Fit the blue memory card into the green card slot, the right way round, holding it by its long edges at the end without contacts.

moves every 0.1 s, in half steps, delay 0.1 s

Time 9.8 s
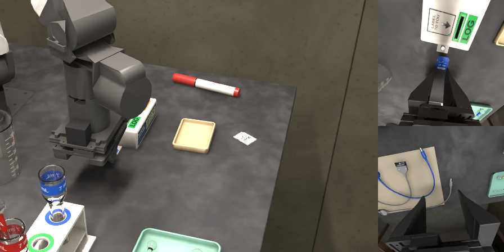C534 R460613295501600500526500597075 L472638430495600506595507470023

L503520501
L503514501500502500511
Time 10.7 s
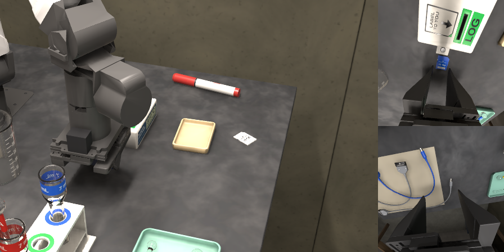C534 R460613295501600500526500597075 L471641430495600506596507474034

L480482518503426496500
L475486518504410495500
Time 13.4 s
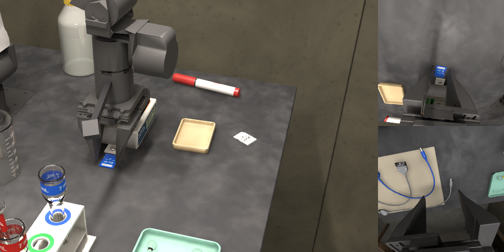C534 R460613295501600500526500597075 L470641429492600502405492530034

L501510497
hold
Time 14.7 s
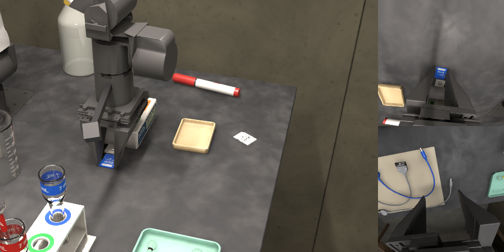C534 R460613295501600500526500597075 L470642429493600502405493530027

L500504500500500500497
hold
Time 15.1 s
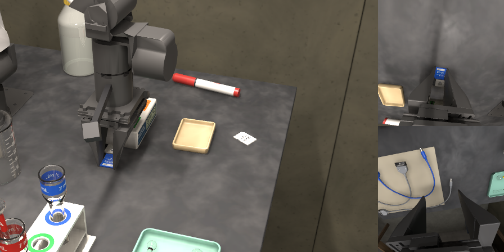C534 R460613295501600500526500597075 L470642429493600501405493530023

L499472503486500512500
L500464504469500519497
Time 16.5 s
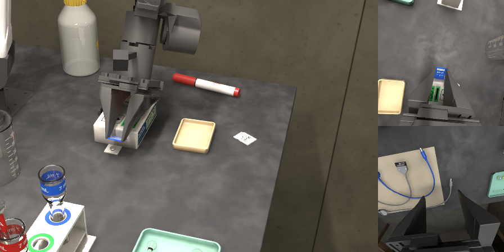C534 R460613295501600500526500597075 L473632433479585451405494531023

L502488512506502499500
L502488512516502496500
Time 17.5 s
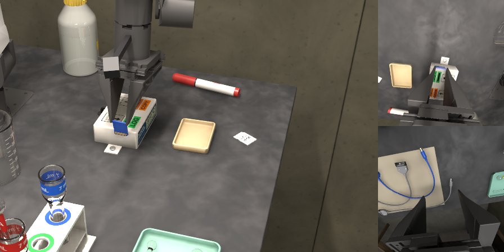C534 R460613295501600500526500597075 L474628440489599491406492532024

L505484513521504493500
L500476509510520497500
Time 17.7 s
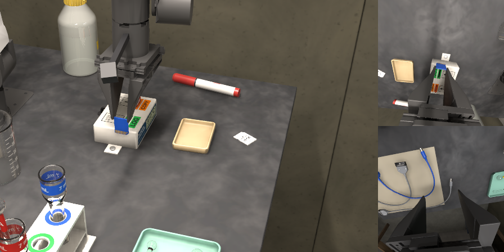C534 R460613295501600500526500597075 L475627441491600497406492532023

L496470505502538499500
L494472506497564499500
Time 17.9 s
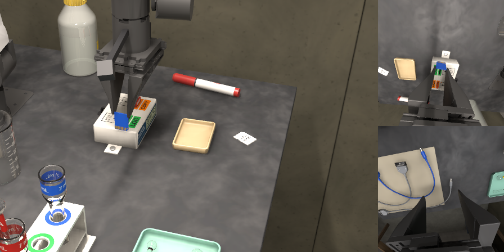C534 R460613295501600500526500597075 L475624442492600500410492543023

L492480506496582500500
L494488510494594501500
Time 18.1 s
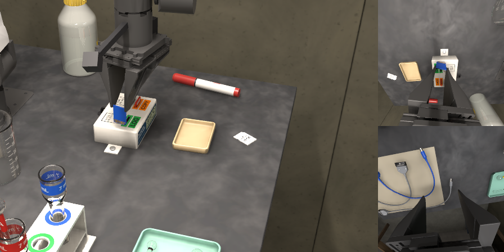C534 R460613295501600500526500597075 L474622442492600501419493558023

L498494513495596503500
L501498515495594503500
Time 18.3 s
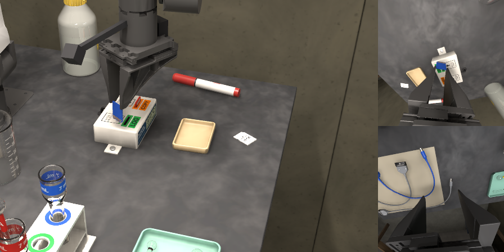C534 R460613295501600500526500597075 L474621443492600501447495585023

L505500518494596501500
L510502519494594501500
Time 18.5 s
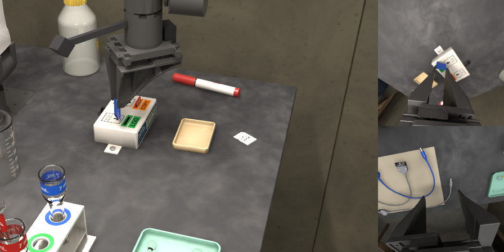C534 R460613295501600500526500597075 L474621444491600502468496595023

L514504522494592501500
L515506519496576502500
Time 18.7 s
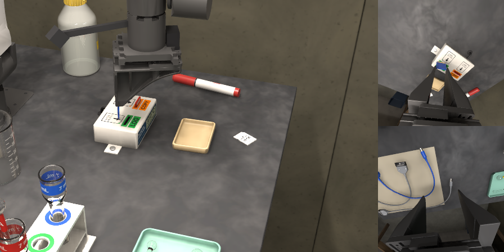C534 R460613295501600500526500597075 L475621447491600502506499600023

L512508514496556502500
L509506509497530499500
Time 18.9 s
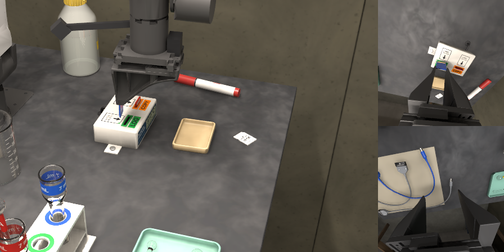C534 R460613295501600500526500597075 L476622448491600503526500597023

L505504504499514498500
hold
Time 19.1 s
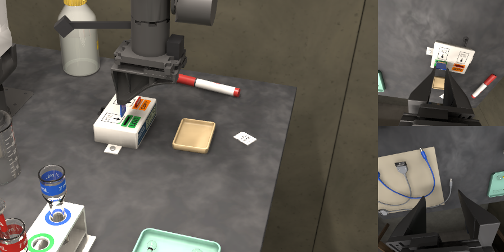C534 R460613295501600500526500597075 L476622448491600502530500595023

hold
L504504500499502498505
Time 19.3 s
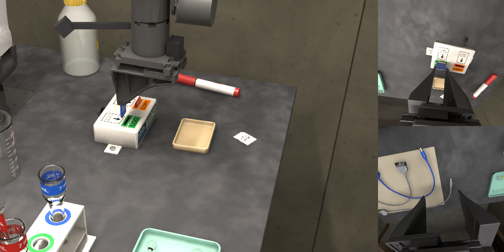C534 R460613295501600500526500597075 L476623448491600502531500595023

L509508500
L508510498
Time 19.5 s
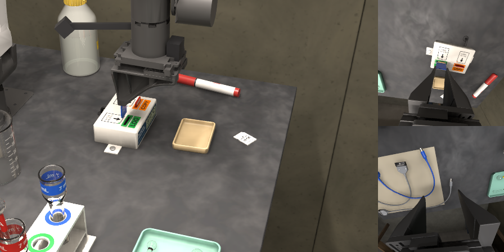C534 R460613295501600500526500597075 L477623448492600502531501595023

L506510499
hold
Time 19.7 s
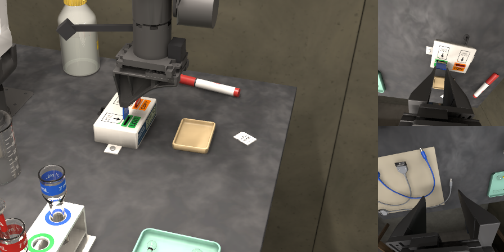C534 R460613295501600500526500597075 L477624448492600502532500595023

hold
hold
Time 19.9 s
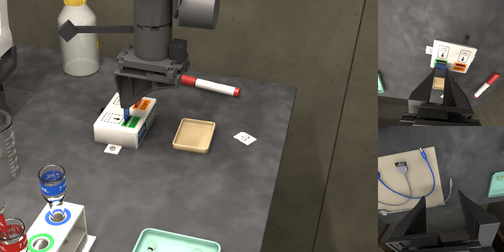C534 R460613295501600500526500597075 L478624448492600502532500595023

L502508499500500500500
L504512498500498500500
L503512501
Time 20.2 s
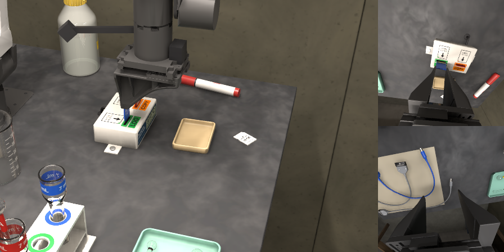C534 R460613295501600500526500597075 L478624448492600502532500595023

L502510504
hold
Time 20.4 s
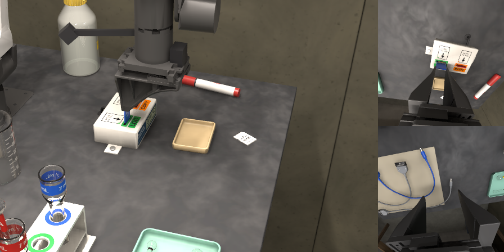C534 R460613295501600500526500597075 L478625448492600502531500595023

L501504502500500500500
hold
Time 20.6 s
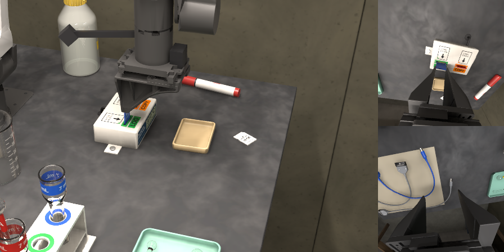C534 R460613295501600500526500597075 L478626449492600502531501595023

hold
L501508502
L501514502
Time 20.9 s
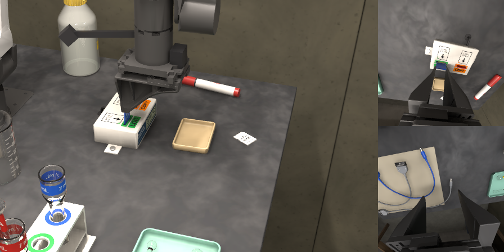C534 R460613295501600500526500597075 L478626449492600502531501595023

L501516502
L501516502
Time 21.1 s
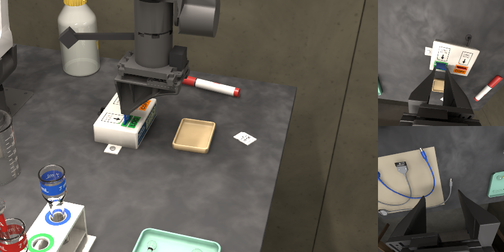C534 R460613295501600500526500597075 L478628449492600502531501595023

L501516502
L501516502
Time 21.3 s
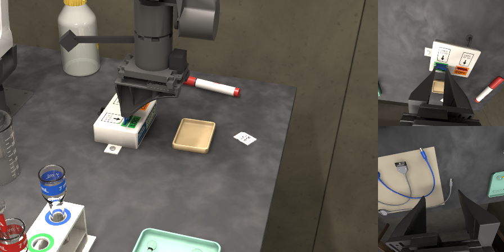C534 R460613295501600500526500597075 L478629449492600502531501595023

L501516502
L501516502
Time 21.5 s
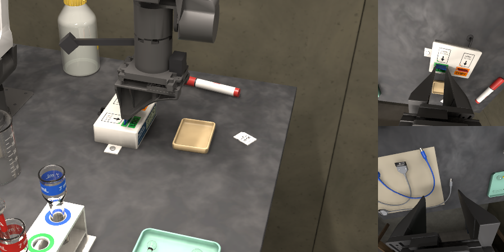C534 R460613295501600500526500597075 L478630449492600502531501595023

L501514502
L501512502
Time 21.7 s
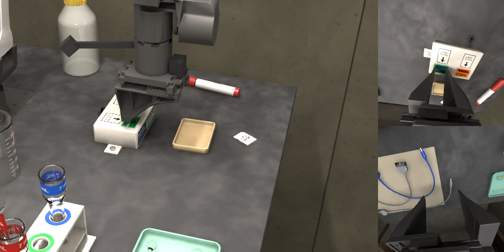C534 R460613295501600500526500597075 L477631449492600502531501595023

hold
L501508502
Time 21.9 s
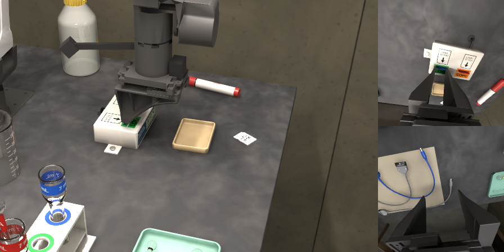C534 R460613295501600500526500597075 L477631448492600502531501595023

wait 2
L501504502
L501502502503500501515
hold
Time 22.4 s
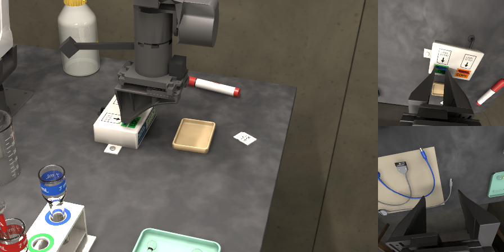C534 R460613295501600500526500597075 L477631448492600502531501595025

hold
L503500501
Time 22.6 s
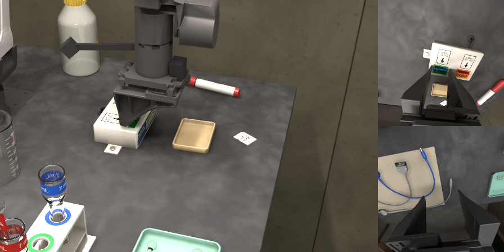C534 R460613295501600500526500597075 L477631449491600502531500595038

L503496501
L503482501
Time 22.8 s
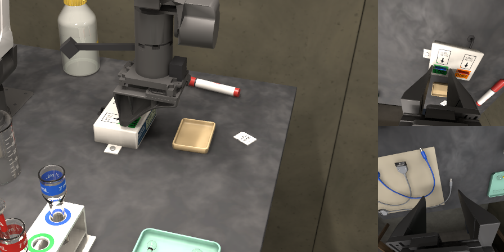C534 R460613295501600500526500597075 L477631448491600502531500595038

L504464500500500500500
L506442499499500498500
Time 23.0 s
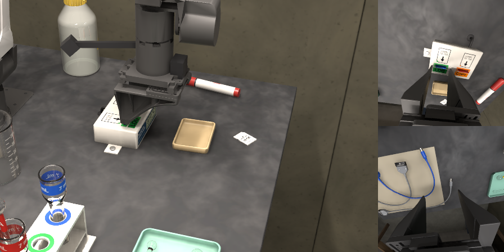C534 R460613295501600500526500597075 L478629448491600502531500595038

L510428497499500498537
L512436498
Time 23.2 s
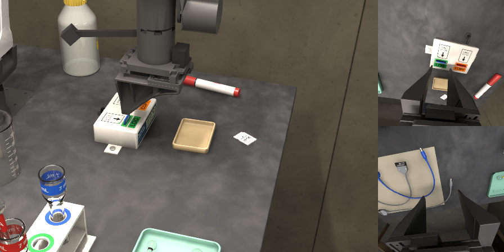C534 R460613295501600500526500597075 L479622448492600502531501595053

L512452496
L507474496
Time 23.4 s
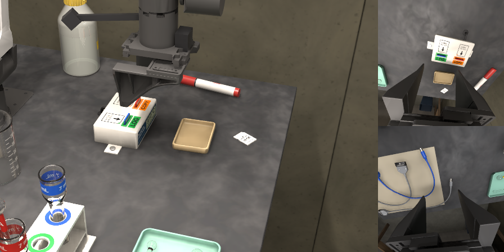C534 R460613295501600500526500597075 L480618448493600502531501595075

L502488499
L500496500
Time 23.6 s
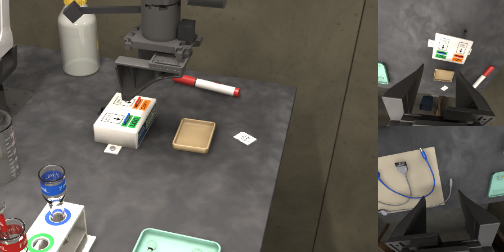C534 R460613295501600500526500597075 L481616448492600502531501595075

hold
hold
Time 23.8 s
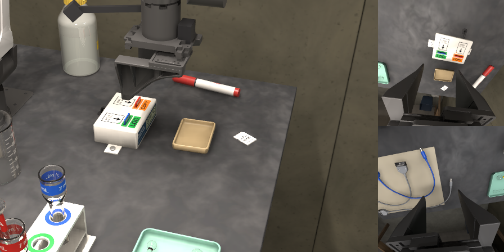C534 R460613295501600500526500597075 L481615448492600502531501595075

hold
hold
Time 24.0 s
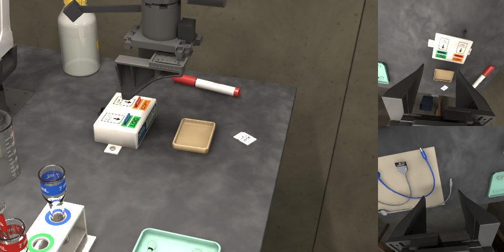C534 R460613295501600500526500597075 L481615448492600502531501595075

hold
hold
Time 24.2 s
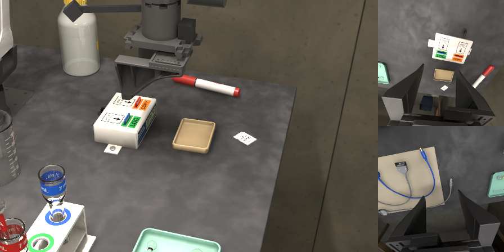C534 R460613295501600500526500597075 L481615448492600502531501595075

hold
hold
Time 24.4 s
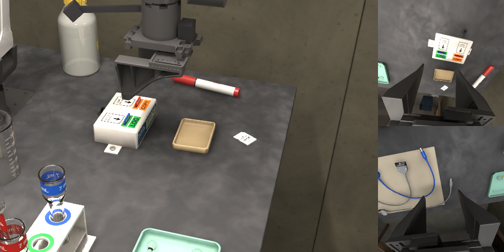C534 R460613295501600500526500597075 L481615448492600502531501595075

done
